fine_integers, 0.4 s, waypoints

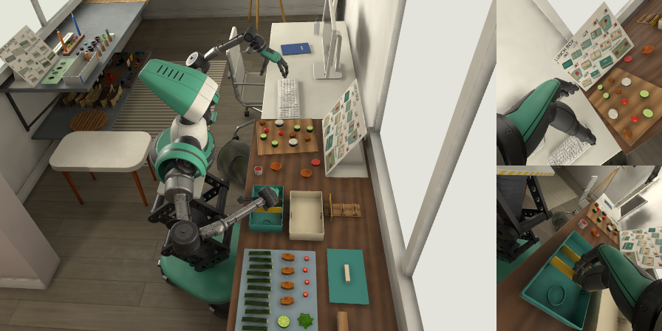R 363 -196 931, 2 6 -100, -10 99 6, 0, tips 15 40 125, 24 54 125, 7 52 126, -10 43 56, -22 42 51. L 369 441 1172, 0 1 -100, -98 18 0, 96, tips 15 12 123, 21 -106 124, 4 -106 125, -13 -107 122, -28 -104 102. Base. Camera 475 -1284 2214, -11 72 -69, 99 9 -7
36255,-19550,93116,-1606,31100,928,0,1518,4041,12455,2350,5442,12529,724,5228,12604,-984,4321,5598,-2179,4183,5057,36945,44127,117176,-20072,24026,118,9600,1506,1201,12308,2107,-10566,12423,400,-10620,12530,-1252,-10690,12154,-2813,-10438,10222,0,0,0

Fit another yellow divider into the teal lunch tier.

36206,-19551,91969,-1606,31145,1041,0,1473,5787,11756,2215,4791,12292,546,4141,12020,-1006,4265,5566,-2131,4136,5141,36958,44142,117164,-20072,24027,116,9600,1505,1201,12308,2107,-10566,12423,400,-10620,12530,-1252,-10690,12154,-2813,-10438,10222,7,-9,-1
